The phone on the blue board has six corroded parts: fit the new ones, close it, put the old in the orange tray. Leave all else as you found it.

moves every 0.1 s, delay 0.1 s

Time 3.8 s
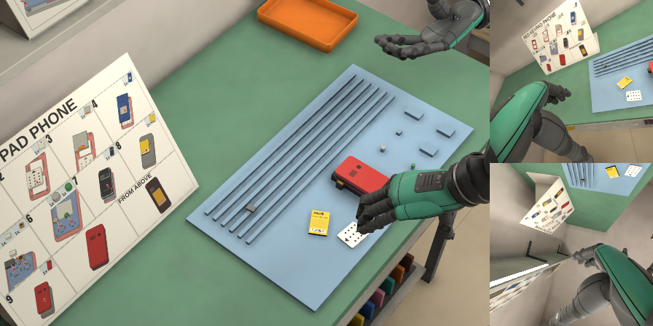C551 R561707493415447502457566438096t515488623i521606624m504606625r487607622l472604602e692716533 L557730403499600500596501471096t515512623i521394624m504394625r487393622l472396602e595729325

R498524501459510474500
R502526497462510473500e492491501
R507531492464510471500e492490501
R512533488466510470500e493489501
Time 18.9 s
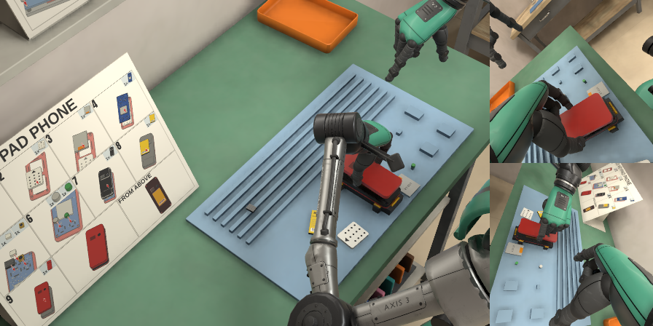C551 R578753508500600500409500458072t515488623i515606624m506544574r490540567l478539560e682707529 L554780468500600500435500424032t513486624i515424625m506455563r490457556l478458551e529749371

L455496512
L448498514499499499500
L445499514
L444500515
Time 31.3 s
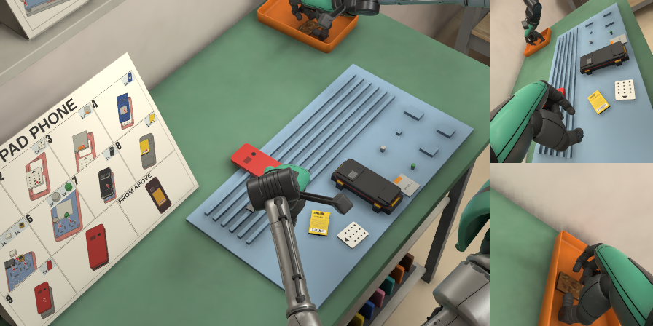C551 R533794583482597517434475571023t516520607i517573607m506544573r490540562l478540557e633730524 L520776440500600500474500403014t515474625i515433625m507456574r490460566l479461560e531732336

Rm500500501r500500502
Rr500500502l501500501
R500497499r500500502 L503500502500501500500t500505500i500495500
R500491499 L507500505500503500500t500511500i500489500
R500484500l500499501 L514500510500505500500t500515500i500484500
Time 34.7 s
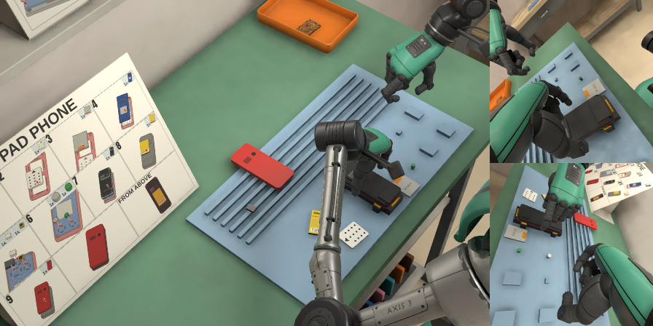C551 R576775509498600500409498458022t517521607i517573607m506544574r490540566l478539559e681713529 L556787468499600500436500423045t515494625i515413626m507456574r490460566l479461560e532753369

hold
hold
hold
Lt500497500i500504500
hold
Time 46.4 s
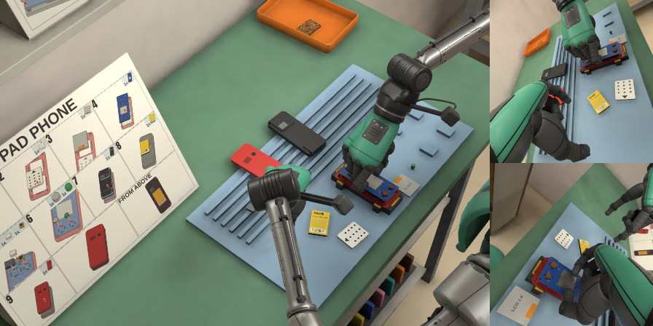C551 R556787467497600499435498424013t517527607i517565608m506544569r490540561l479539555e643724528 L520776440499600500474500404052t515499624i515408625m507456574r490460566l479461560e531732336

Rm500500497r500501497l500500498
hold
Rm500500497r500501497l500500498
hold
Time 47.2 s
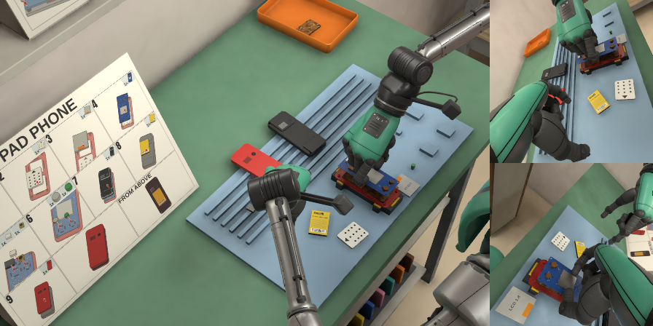C551 R555783469497600499435498424013t517527607i517565608m506544563r490542556l479541551e643722529 L520776440499600500474500404052t515499624i515408625m507456574r490460566l479461560e531732336

R491495535m500501499r500502499l500501499
R489497544500499499500
R488499549
R487500550
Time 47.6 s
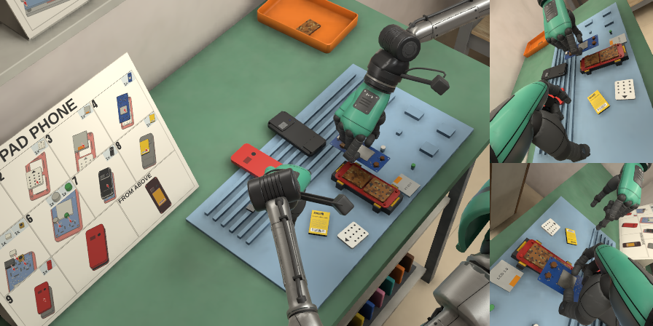C551 R551782485498600499435498424014t517527607i517565608m506545562r490543556l478542550e645722529 L520776440499600500474500404052t515499624i515408625m507456574r490460566l479461560e531732336

R487501551
R488502551e493499499
R489506545
R491514536
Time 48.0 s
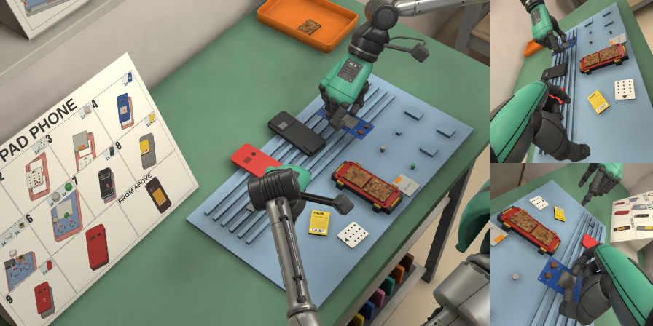C551 R546783505498600500435498424014t517527607i517565608m506545562r490543556l478542550e642723529 L520776440499600500474500404052t515499624i515408625m507456574r490460566l479461560e531733336

R494520522
R497521511
R499518502
R501514500
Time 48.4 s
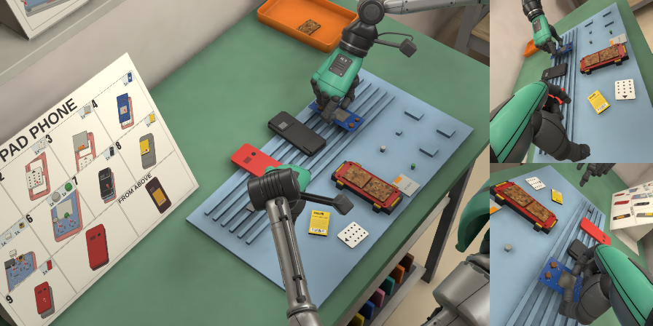C551 R544791511499600500435499424014t517527607i517565608m506545562r490543556l478542550e640727527 L520776440499600500474500404052t515499624i515408625m507456574r490460566l479461560e531733336

R501508500500500501500t500502499i501497499
R500504500t499500500i500499500
Rt500499500i500501500
Rt500498500i500502500
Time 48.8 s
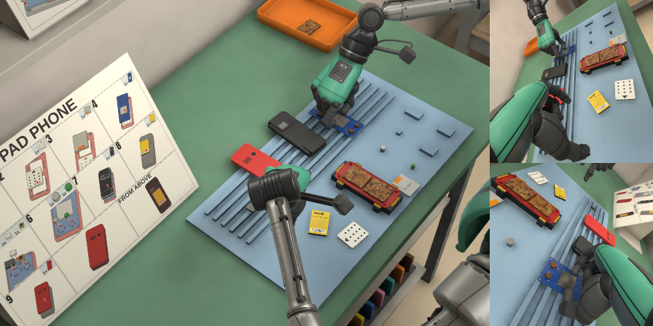C551 R544794511498600500435498424014t517527607i517565609m506545562r490543556l478542550e640728527 L520776440499600500474500404052t515499624i515408625m507456574r490460566l479461560e531733336

Rt500497500i500503500
Rt499495500i499506500m500499505r500499502l500500503
Rt499497500i499505499m500499506r500498506l500499503
Rm500500506r500498504l501498506
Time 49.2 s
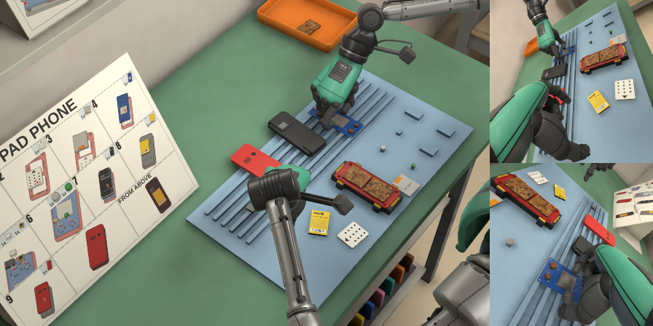C551 R544794511498600500435498424021t516522607i517571608m506544566r490542558l478541553e640728527 L520776440499600500474500404052t515499624i515408625m507456574r490460566l479461560e531733336

Ri500501499m500500506r500498506l500499503
Rm500499505r500499505l501498503
Rm500499504r500499505l501499503
Rr500500502
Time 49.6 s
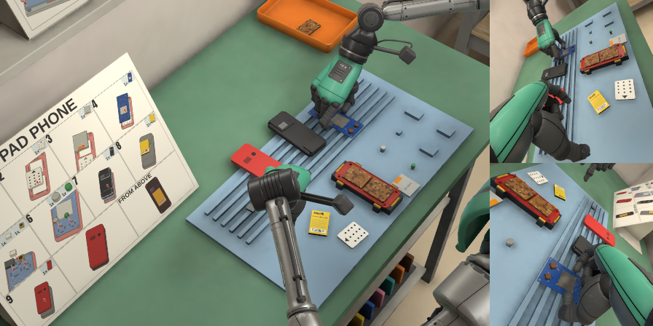C551 R544794511498600500435498424021t516522607i517572607m506544573r490540565l479539557e640728527 L520776440499600500474500404052t515499624i515408625m507456574r490460566l479461560e531733336

Rm500500501r500500501
Rm500500501l500500501
hold
R500499500
R500494500
R500489500
R500484500
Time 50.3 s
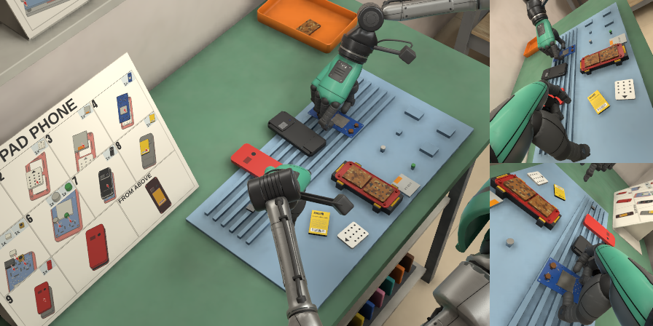C551 R544792511498600500435498424021t516522607i517572607m506544574r490540566l479539559e640727527 L520776440499600500474500404052t515499624i515408625m507456574r490460566l479461560e531733336

R501482499
R502478495
R504475488t500497499i499503500e506486505 Lt500495500i500504500
R509479474t500496499 L502499502500501499500t500490500i500510500
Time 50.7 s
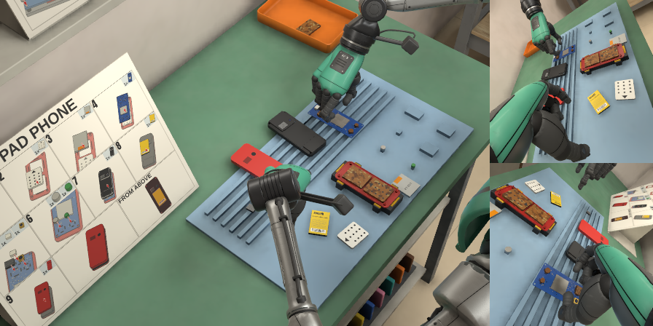C551 R545785510498600500435498424021t516522607i517572607m506544574r490540566l479539559e642723528 L520776440499600500474500404052t515499624i515408625m507456574r490460566l479461560e531733336

R514487460t500497500 L505499506499503497500t500486500i500513500
R517495451i500501500 L508499511499506496500t500487500i500513500
R517498450 L510499515499508495500t500489500i500512500
R517500449e504497501 L513500519498510494500t500491500i500512500
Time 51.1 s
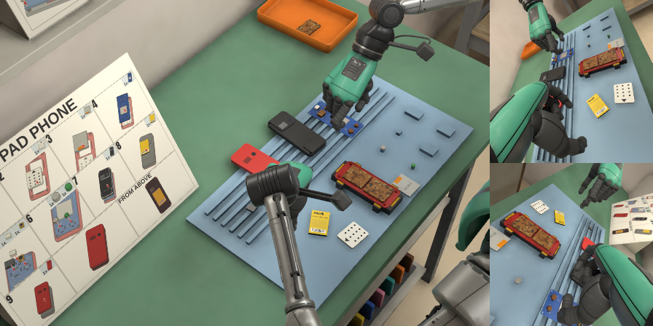C551 R550780494497600500436498424026t516519607i516575608m506544574r490540566l479539559e647721530 L522776443503600499468500405030t515484624i515423625m507456574r490460566l479461560e530737342

R517500449e501496501 L515500523497512493500t500492500i500511500
R516501450 L518499527496514492500t500492500i500510500
R516504453 L520499529495515492500t500491500i500505500
R513507460 L521498531495516492500t500500499
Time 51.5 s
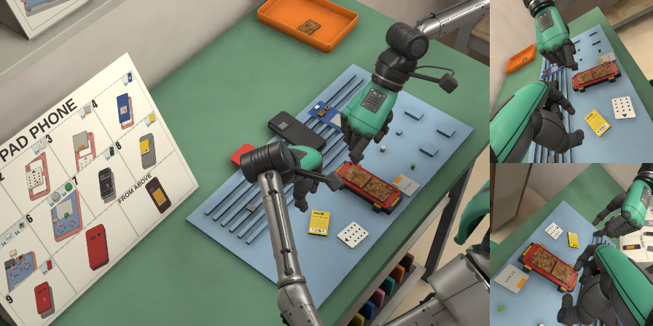C551 R557780474498600500436498423026t516519607i516575608m506544574r490540566l479539559e646721530 L529776452513599493453500412013t515474624i515436625m507456574r490460566l479461560e527744359

R511511470 L521499531495516491500t500496499i501507498m500500498r500500498l500500499
R506514483 L521499531494515492500t500498500i500501500m499500500r500500501l500501500
R502514494 L521500530493515492500t500498500i500502499r499500500l500500499
R500509500 L522500530493516493500t500495499i500504499m500500498r500500498l500499498e504495554
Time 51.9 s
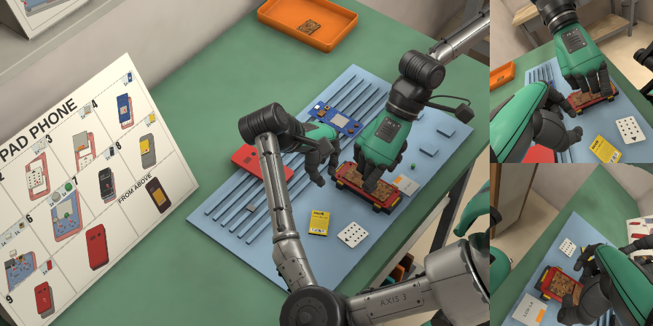C551 R560785463498600499436498423026t516519607i516575608m506544574r490540566l479539559e645723529 L537775464522596481435500424007t515470624i516440625m506456574r490460566l479461559e527746380

L522501529493515493500t500501501i500498501m500500501r500500501l500499500
L521504525494513495500t500498500i500501500m500501500r501500500
L519510519495511496500t499501501i499496501m500500502r500500502l501501502
L513514508497507498500
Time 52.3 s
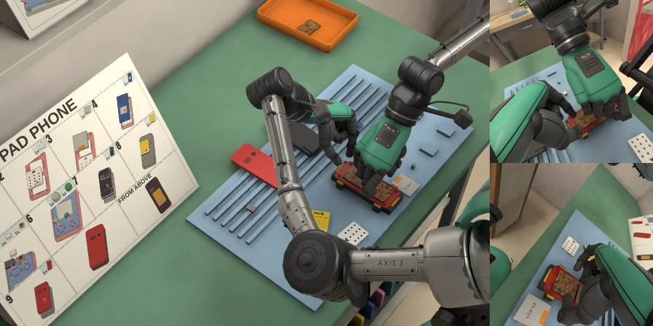C551 R560787464498600499436498423026t516519607i516575608m506544574r490540566l479539559e645724529 L546776474525591468421500439005t515469624i516440625m506457574r490460566l478460559e530744399

L508516499499503499500
L504513495
L503510496500500500500
L502505498
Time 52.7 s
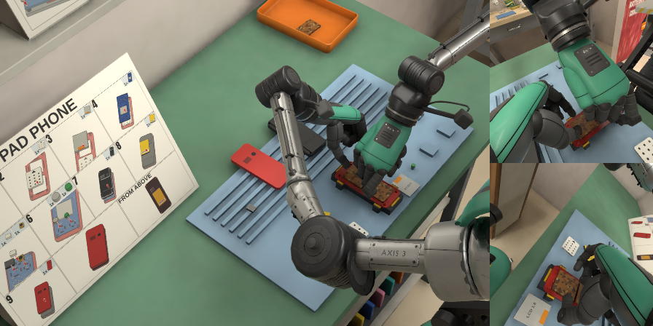C551 R560787464498600499436498423026t516519607i516575608m506544574r490540566l479539559e645724529 L549782475525590465418500443007t515469624i515438625m506456575r490460566l479461560e532746399

hold
hold
hold
hold
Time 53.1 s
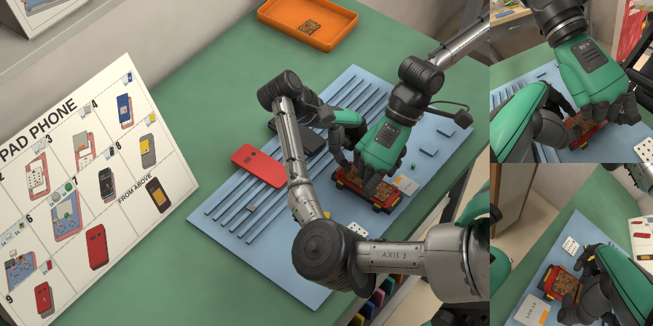C551 R560787464498600499436498423026t516519607i516575608m506544574r490540566l479539559e645724529 L549783474525590465418500443007t515469624i515438625m506456575r490460566l479461560e532746399

R500505499 L500503499
R500510499 L500507498
R500513500 L500510498
R500511500501501500500 L500510498t501500500
R500507500 L500509499
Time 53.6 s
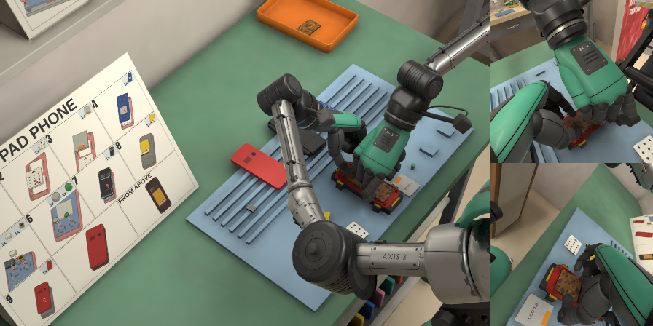C551 R560790464498600499436498423026t516519607i516575608m506544574r490540566l479539559e644726528 L549786474525590465418500442007t515469624i515438625m506456575r490460566l479461560e532747399

L500508499
hold
Rt500503500i500497500 L501506499t499500500
Rt501505500i501495500 Lt498500500
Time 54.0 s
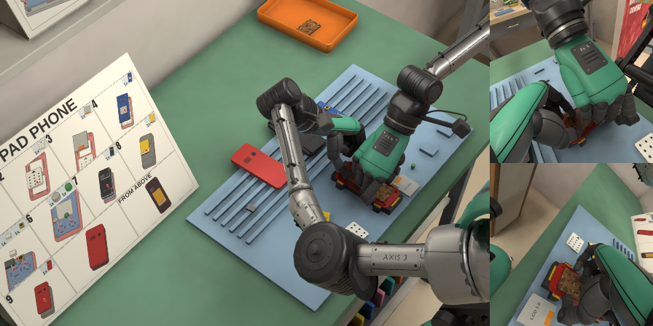C551 R560791463498600500435498424026t516519607i516575608m506544574r490540566l479539559e644726528 L549787474525590465418500443007t516469624i515438625m506456575r490460566l479461560e533747399

hold
Ri501495500
Rt499497499i500495500
Rt500498499i500499499 Lt497499501i500499501
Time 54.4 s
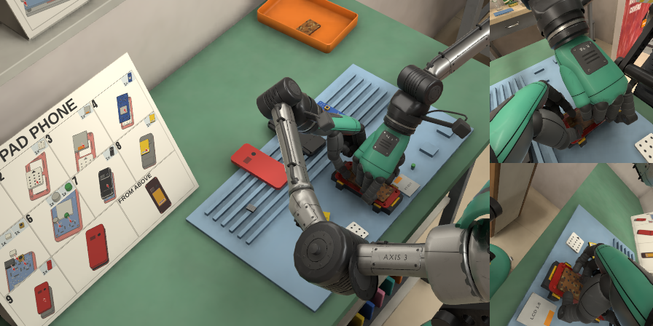C551 R560791463498600500435498424020t517522607i517570608m506544574r490540566l479539559e644726528 L549787474525590465418500443007t516469624i515438625m506456575r490460566l479461560e533747399

Rt500501499i500497498m500500498r500500499l500501499
Rt500505499i501495497m500500497r500500497l501500497
Rt500505499m500500497l501500497 Lt496500500i499498500
R500500501t500506499i501493498m500500497r500500497l501501497
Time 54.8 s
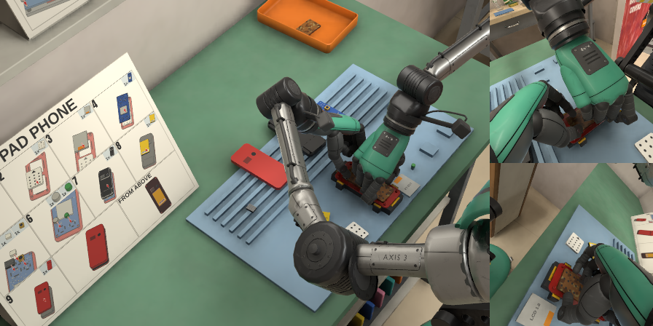C551 R560791463498600500435498424020t517521606i517570607m506544572r490540564l479539557e644726528 L549787474525590465418500443006t517468625i516438626m506456575r490460566l479461560e533747399

Rm500500497r500500497l501501498
R500498501m500500497l500500498 Lt495500499
R500496501m500500497r500500497l500500498 Lt495501499
R499493501
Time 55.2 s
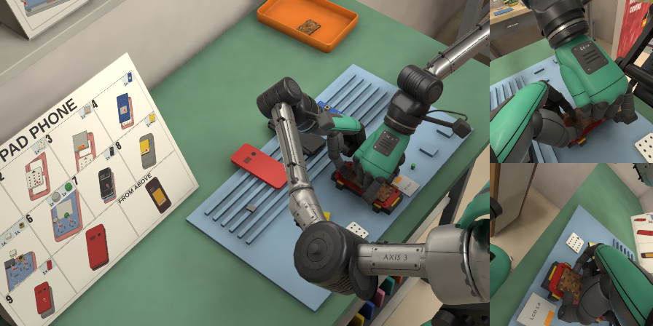C551 R560791463498600500435498424020t517522607i517570608m506544568r490540561l479540554e644726528 L549787474525590465418500443007t516468625i515438625m506456575r490460566l479461560e533747399

R499491500i501492497m500500497r500501497l500501498
hold
R500497500m500500497r500501498l500501498 Lt494500500
hold
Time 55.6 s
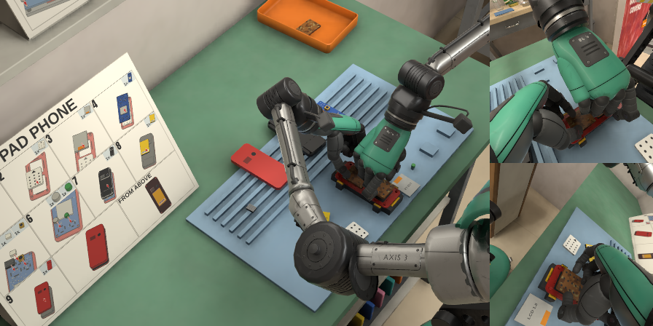C551 R560788463498600500435498424020t517522607i517570608m506544565r490541558l479541552e644725529 L549787474525590465418500442007t516469624i515438625m506456575r490460566l479461560e533747399

hold
Rm500501499r499501499l500501500 L501500499t493506500i499491500
L500494500t493507500i499490500
L497485503t494508500
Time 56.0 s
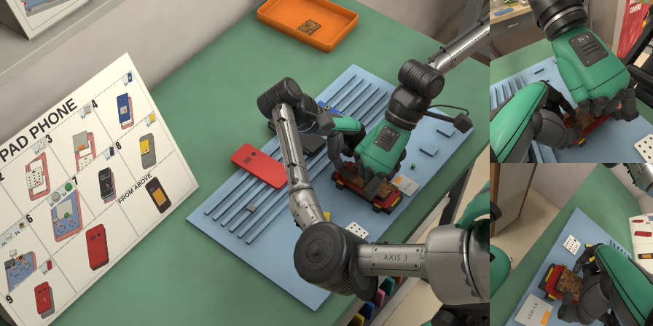C551 R560788463498600500435498424021t517522607i517570608m506544563r490542556l478542551e644725529 L549786474525590464418500442014t511473624i515432625m506456575r490460566l479461560e532747399

Rr500502499 L493478504501499500500t501503500i500499500
L486477495504494503500t504500500i500503500
R501499499 L479480482506487505500t505498500
R500492499e499493501 L473487469508482507500i500502500e484500440
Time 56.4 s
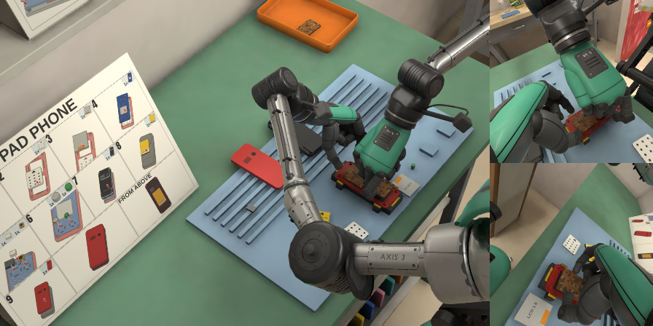C551 R560788464498600499435498424021t517522607i517570608m506545563r490543556l478542551e644725529 L544778472524593471423500436016t513475624i515431625m506456575r490460566l479461560e529746393

R499484501 L471494461509480508500
R498478511499504500500 L470497458509479510500
R497477524498509501500 L472498459508478511500
R495482541498515502500 L473498460507479511500
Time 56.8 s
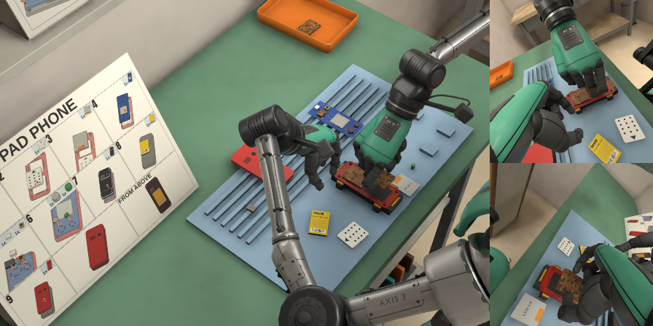C551 R559781468497600499431497428021t517522607i517570608m506545563r490543556l478542551e647721530 L532776457517598489445500417015t515474624i515432625m506456575r490460566l479461560e526744364

R494490552497519503500 L474498462506480511500
R493497558497521503500 L476498466505482510500
R493500559497522503500 L480499472504485509500
R492500559498522504500 L486500479502489507500
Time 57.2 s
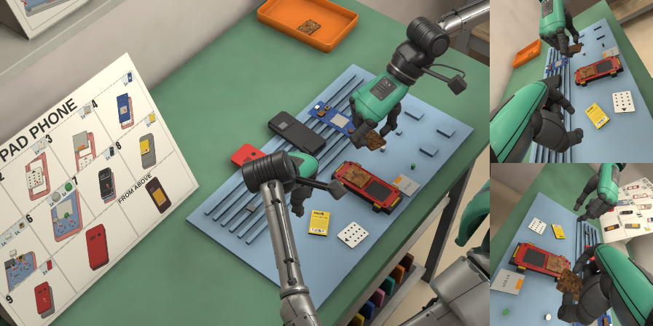C551 R556778490492600496414491449021t517522607i517570608m506545563r490543556l478542551e659719531 L522776443504600499468500405015t515474624i515432625m506456575r490460566l479461560e530736341

R492501559499522504500e518496500 L490500486501493505500
R493501559499522504500e515495500 L495499493500496502500
R493500559499522504500e511496500 L498500498
R493501559499523505500
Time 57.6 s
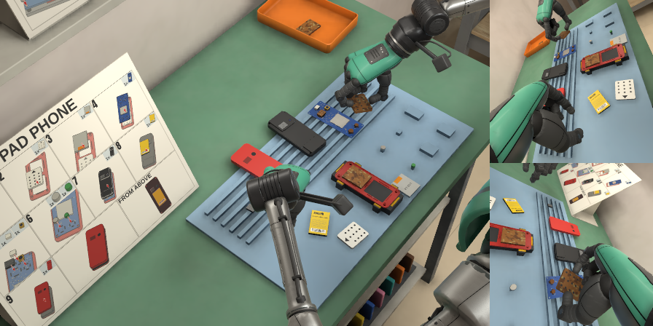C551 R553778513486599496404485478021t517522607i517570608m506545563r490543556l478542551e665718531 L520776440500600500474500403015t515474624i515432625m506456575r490460566l479461560e531732336

R492500559500523505500
R492500559501522505500
R492500558501522505500
R493501558501522505500
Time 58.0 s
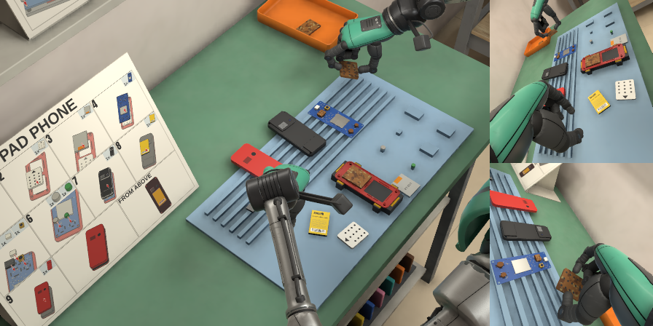C551 R550778537479598501403479508021t517522607i517570608m506545563r490543556l478542551e666719531 L520776440500600500474500403015t515474624i515432625m506456575r490460566l479461560e531732336

R492500558502522505500
R492500559502522504500
R491500558503523504500
R491499558503523505500
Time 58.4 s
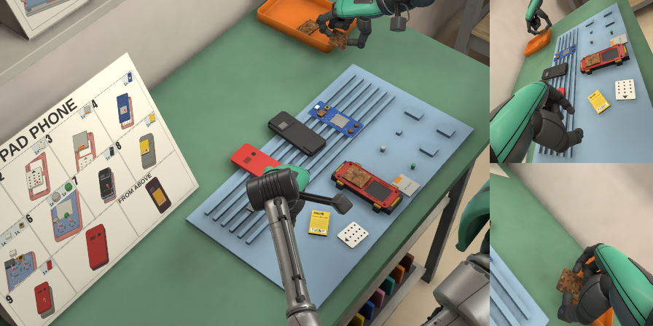C551 R547778561475596509411473536021t517522607i517570608m506545563r490543556l478542551e662721531 L520776440500600500474500403015t515474624i515432625m506456575r490460566l479461560e531732336

R491500557503522505500e478508498
R492502556504521504500e474508497
R491504553504520504500e470510496
R492511545504518503500
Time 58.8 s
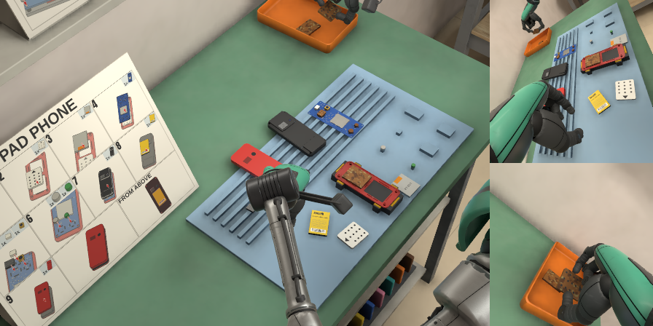C551 R543779584473594519426467559021t517522607i517570608m506545563r490543556l478542551e652724530 L520776440500600500474500403015t515474624i515432625m506456575r490460566l479461560e531732336

R493518536503515502500
R496525522503509501500
R498529509502504501500
R499527501
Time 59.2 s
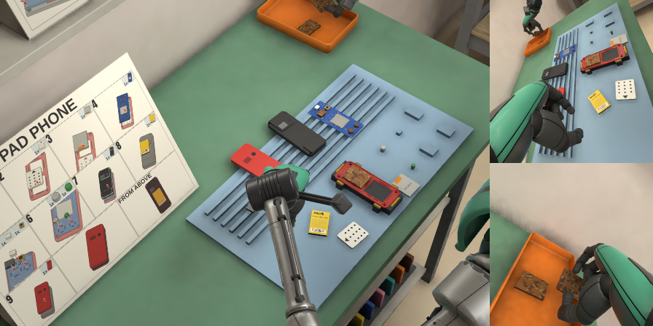C551 R542788594474593525436464568021t517522607i517570608m506545563r490543556l478542551e643730527 L520776440500600500474500403015t515474624i515432625m506456575r490460566l479461560e531732336

R499520499t500504498i501495499
R499511500t500501499i500498499
R500504500t500499500i500501500
Rt500498500i500501500
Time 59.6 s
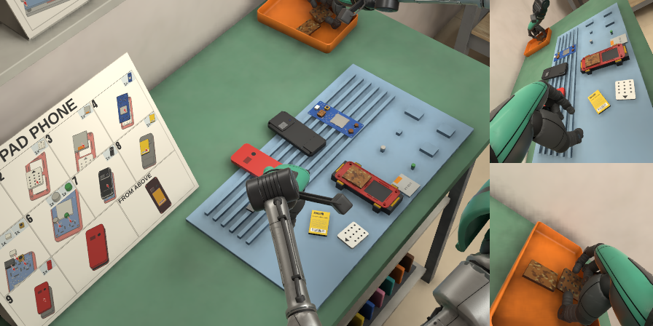C551 R542794594474593525436464568021t517522607i517570608m506545563r490543556l478542551e640733525 L520776440500600500474500403015t515474624i515432625m506456575r490460566l479461560e531732336

Rt500497500i500502500
Rt499497500i499505500m500499504r500499502l500499501
Rm500500506r500498506l501498505
Rm500500506r500499504l500499503
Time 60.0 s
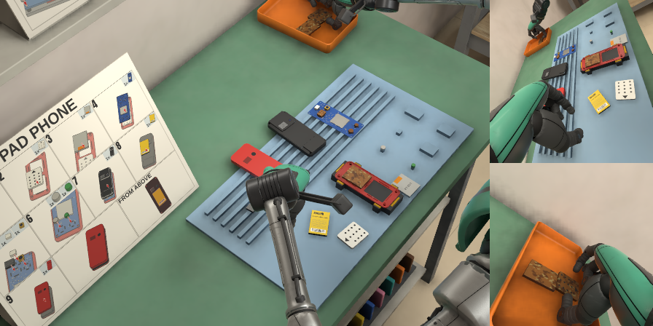C551 R542794594474593526436464568026t516518607i516574608m506544566r490542558l478541553e641733525 L520776440500600500474500403015t515474624i515432625m506456575r490460566l479461560e531732336

Rt500501500m500500506r500498506l501499505
Rm500499505r500499505l500499504
hold
Rm500500502
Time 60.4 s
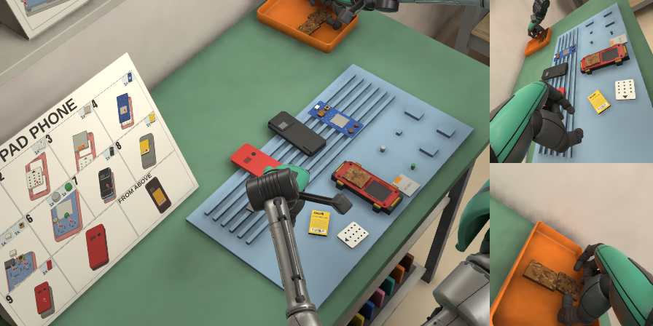C551 R542794594474593526436464568025t516519607i516575608m506543573r490541565l478539559e641733525 L520776440500600500474500403015t515474624i515432625m506456575r490460566l479461560e531732336

Rr500500501l501500501
hold
R500497500 L498499498500499500500
R500491500 L494497494500497500500
R500485500 L487494488500494500500
R500481500 L481491482501492500500
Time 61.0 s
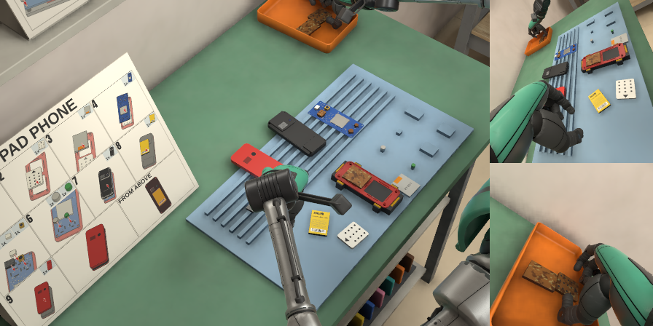C551 R542792594474593526436464568025t516519607i516575608m506544574r490541566l479539559e642732526 L518775438500600500477500403015t515474624i515432625m506456575r490460566l479461560e531730334

R500476498500499500500 L475489476500489500500
R501469494499497500500e513483508 L469486472500486501500
R501470482499490499500t500499500 L465484469500484501500
R502478467498480498500 L464484468500484500500
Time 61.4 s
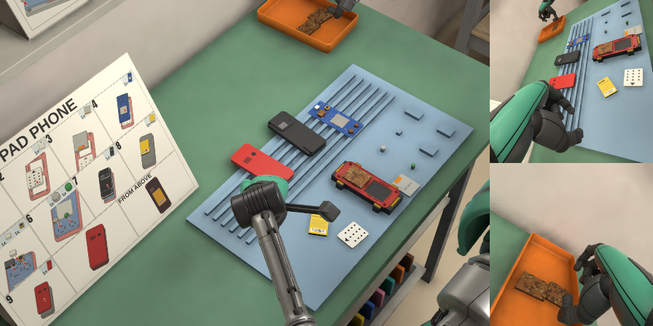C551 R541781592473593525434464566025t516519607i516575608m506544574r490541566l479539559e647726529 L508770429499600500493500400015t515474624i515432625m506456575r490460566l479461560e534716326

R503489455497473497500 L467485470500485500500
R503495451497470496500 L471487474500487500500
R502499449497469496500 L478490480499491500500
R501500449497469497500 L484494486499493500500
